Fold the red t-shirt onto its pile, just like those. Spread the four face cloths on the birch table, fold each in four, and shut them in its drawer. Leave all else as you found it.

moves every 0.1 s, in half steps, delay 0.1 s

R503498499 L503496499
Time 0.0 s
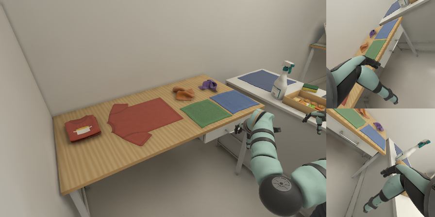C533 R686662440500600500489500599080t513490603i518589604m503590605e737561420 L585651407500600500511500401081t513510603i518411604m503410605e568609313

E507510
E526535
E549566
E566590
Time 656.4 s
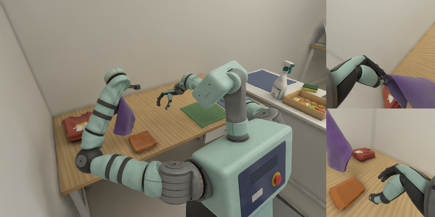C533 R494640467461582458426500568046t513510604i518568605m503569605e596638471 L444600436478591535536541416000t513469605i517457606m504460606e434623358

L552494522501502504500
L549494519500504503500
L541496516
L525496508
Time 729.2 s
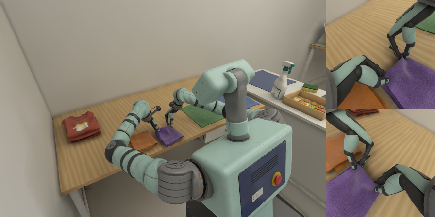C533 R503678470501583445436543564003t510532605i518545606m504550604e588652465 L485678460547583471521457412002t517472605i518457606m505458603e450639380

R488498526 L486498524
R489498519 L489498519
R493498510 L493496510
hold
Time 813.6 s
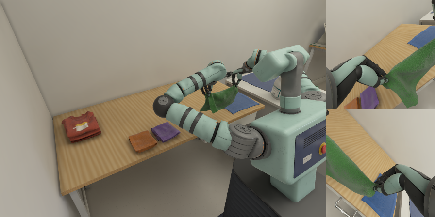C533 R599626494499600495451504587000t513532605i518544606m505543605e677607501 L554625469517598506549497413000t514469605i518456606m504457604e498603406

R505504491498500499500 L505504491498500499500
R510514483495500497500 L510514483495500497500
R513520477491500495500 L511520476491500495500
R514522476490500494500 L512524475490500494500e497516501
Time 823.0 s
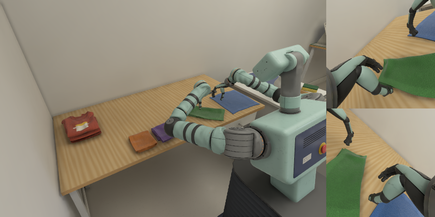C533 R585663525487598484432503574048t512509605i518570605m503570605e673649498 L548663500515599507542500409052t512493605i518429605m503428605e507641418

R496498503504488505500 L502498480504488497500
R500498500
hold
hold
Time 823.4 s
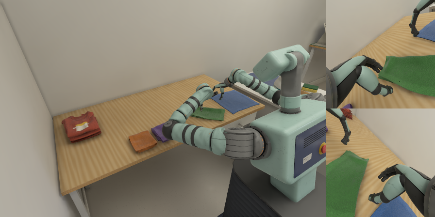C533 R584664526485598486425498566048t512509605i518570605m503570605e672651497 L548663496517598512550502414052t512493605i518429605m503428605e505641415

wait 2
L501496498
L502496501
hold
L501498498500498500500
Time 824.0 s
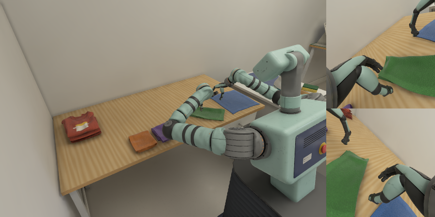C533 R584664526485598486425498567048t512509605i518570605m503570605e673651497 L548663497517598512550502413052t512493605i518429605m503428605e506641416

hold
hold
R494496494502492501500t500503500i500499500m500499500 L505496498500496500500t500501500i500499500m500499500
R486496492501482503500t501510499i500495499m500497499 L512496500501490498500
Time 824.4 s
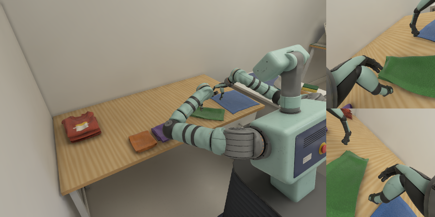C533 R584664526485598486425498567048t512509605i518570605m503570605e673651497 L548663496516598512551502414052t512493605i518429605m503428605e506641416

R482498492499478502500t500504500i500498500m500499500 L513498501503484499500
R480498491499478502500t500499500m500499500 L515498502503482499500
R479498488499476502500 L517498503503482499500
R478498490499476502500 L518498501503482499500
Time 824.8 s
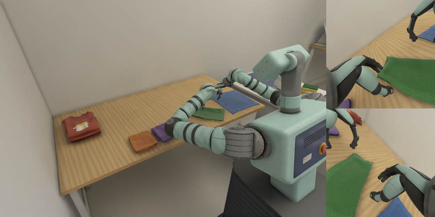C533 R580664525486598483416497554041t513514604i518567605m503568605e669652497 L551663497516598515560502420053t512494605i518428605m503428605e508641419

R478498490498474503500 L520498502503482499500
R478500490498474503500 L520500502503482499500
R478500490499476502500 L518502501503482499500
R479502488499476502500 L516502500503484499500
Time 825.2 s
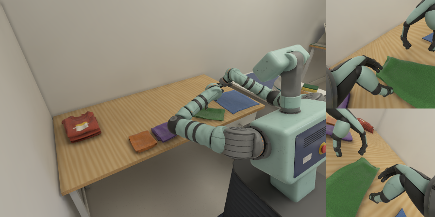C533 R575664523488597479407496536044t513511604i518568605m503568605e664652497 L555664498514597519571504429053t512494605i518428605m503428605e512640423

R481504489499478502500 L516504500503484499500
R483502490499480502500 L515504502503486499500e516496516
R484504491499482502500 L513504501503488499500
R486506492499484502500 L512506500503488499500
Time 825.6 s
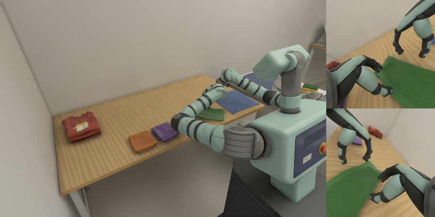C533 R570666521491597476402496520044t513511604i518568605m503568605e658651496 L558666499512597522579504438053t512494605i518428605m503428605e516640427

R488506493499488502500 L510506499500490500500
R492506493500492500500 L508508498500492500500
R496508495500494500500 L505508498
R497510496500494500500 L504508497500498500500
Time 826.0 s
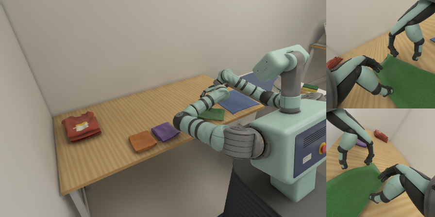C533 R568668520493596475401495510044t513511604i518568605m503568605e654651496 L560668500511596524583505445053t512494605i518428605m503428605e519640429

R497512496 L502512497500498500500
R499516497 L501516498
R501522498 L501524498
R501530498 L501530498
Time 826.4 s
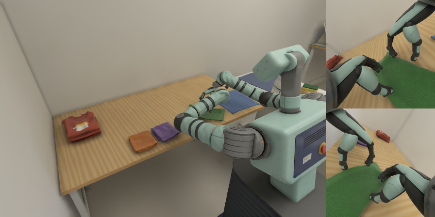C533 R567671519493596474400495507044t513511604i518568605m503568605e653653495 L561671500510596524584505446053t512494605i518428605m503428605e520642429

R499532497 L499530497
R499526497 L500528496
R501514498 L502514497
hold
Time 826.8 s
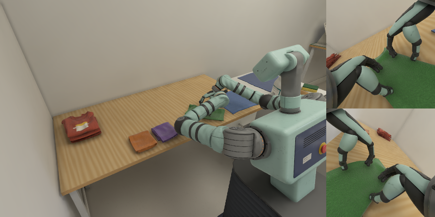C533 R567678520493596474400495508044t513511604i518568605m503568605e653656493 L561679500510596524584505446053t512494605i518428605m503428605e520646427

L499496497
hold
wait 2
R500498496 L501498498
R500502496 L501502498
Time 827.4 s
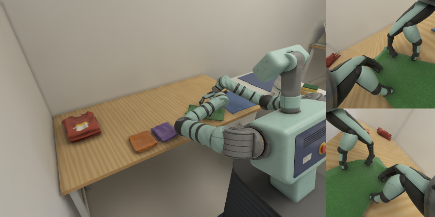C533 R567679520493596474400495508044t513511604i518568605m503568605e653657493 L561679500510596524584505446053t512494605i518428605m503428605e520647427

R500504496 L503504499
R500506496 L503504499
R500506496 L501504498
R500504496 L501504498
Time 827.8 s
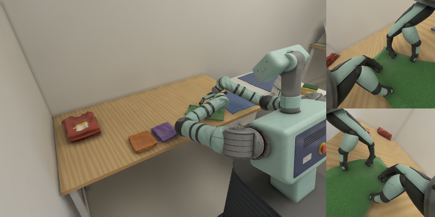C533 R567681519493596474400495508044t513511604i518568605m503568605e653657493 L561680500510596524584505446053t512494605i518428605m503428605e521647427

R500506496 L500504500
R500506496 L500504500
hold
R499506497 L502502501t501501500m500499500
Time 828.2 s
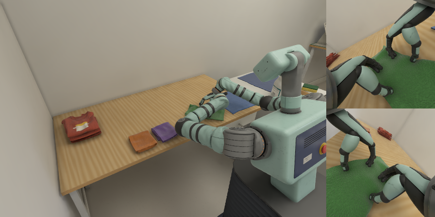C533 R567681519493596475400495508044t512511604i518568605m503568605e653658492 L561681500510596525584505446053t512494604i518428605m503428605e521648427

Rt501499500 L502504501
R499506497m500500501
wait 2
Rt501505500i500495500m500495500 Lt500495500i500505500m500505500
hold
Ri500495500m500495500 Li500505500
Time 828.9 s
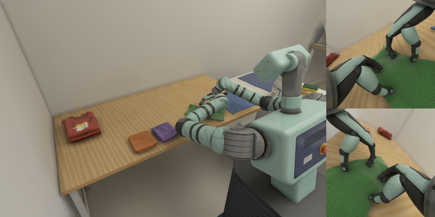C533 R567682519493596475400495508042t512511604i518566605m503566605e653658493 L561682500510596524584505446052t512493604i518430605m503429605e521648427

Ri500495500m500495500 Lt500495500i500505500m500505500
R499506497t500504500i500495500m500495500 Lt500495500i500505500m500505500
Rt500504500i500494500m500495500 Lt500495500i500505500
Rt500505500i500494500m500495500 L500504500t500495500i500505500m500504500
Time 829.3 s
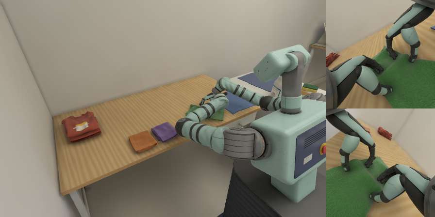C533 R567682519493596475400495508035t513513604i518560605m504562605e653658492 L561682500510596524584505446044t513491604i518436605m503433605e521648427

Ri500494500m500495500 Lt500495500i500505500m500504500
Ri500494500 Lt500495500i500505500m500504501
R499508497t499505500i500494499m500496500 Lt499495500i500505500m500504501
Ri500494499m500496500 Lt499495500i500505500m500504500
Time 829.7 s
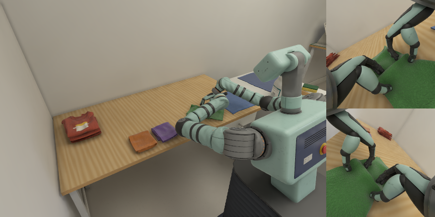C533 R567682519493596475400495508027t513515604i518553606m504557605e653658492 L561682501510596525584505446037t513488604i518441605m504436605e521648427

Ri500494500m500496501 L501506498t499495500i500505500m500505500
Rt499505500m500496501 Lt499495500i500506500m500505500
Rt499506500i500495500m500496501 Lt499495500i500506500
Ri500493499m500495500 Lt499495500i500506500m500504500
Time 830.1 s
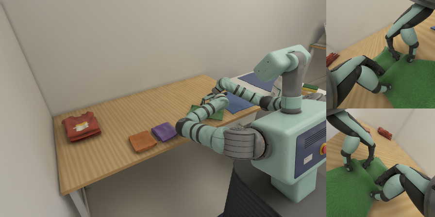C533 R567682518493596475400495508021t513517605i518548606m504553605e653658492 L561682500510596525584505446029t513485605i518446606m504440605e521648427

R501506498t499506500i500493499m500495500 Lt499494500i500507500m499505501
Rt499507500i500493499m500495500 Lt499494500i500507500
R500508500t499508499i500494498m500495500 Lt499494499i500508499m499505500
Rt499503499i500494498m500495500 L501504498t499493500i500508499m500506500
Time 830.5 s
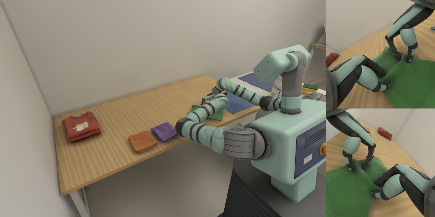C533 R567681518493596474400495507014t513520605i518543606m504549605e653658492 L561681501510596525584505446021t513481605i518452606m504444606e521648427

Rt500516496i498491496m500495498 Lt499493500i500508498m500506500
Rt502529490i497484492m500491496 L501506498i500507498m500505500
Rt504539483i497479488m500489494 L501506498t500492498i499507498m500503499
Ri498479487 Lt501477493i497515494m500508497
